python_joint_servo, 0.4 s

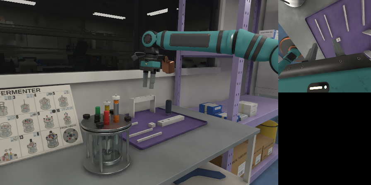R joints -17 10 77 5 92 114, 728 218 1069, 0 8 -100, 99 -13 -1, 49. Base. Camera 18 842 1212, 77 -61 -19, -62 -78 2
arm.servo_j([-0.290, 0.174, 1.336, 0.080, 1.600, 1.996])
arm.gripper.move(0.049)
base.move(0.000, 0.000, 0.000)

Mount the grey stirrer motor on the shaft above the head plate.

arm.servo_j([-0.091, 0.226, 1.325, 0.114, 1.556, 1.865])
arm.gripper.move(0.053)
